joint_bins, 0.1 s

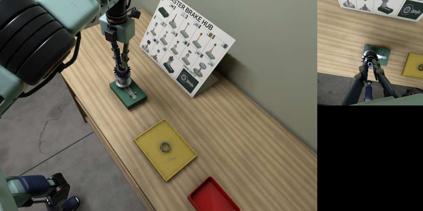R joints 11 53 54 75 -42 72 -160, 592 190 1024, 0 0 -100, 41 -91 0, 16. Torso joints 413. Base. Camera 317 -296 1573, 40 37 -84, 77 -64 8

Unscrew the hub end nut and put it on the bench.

128 128 128 128 128 128 128 0 128 128 128 128
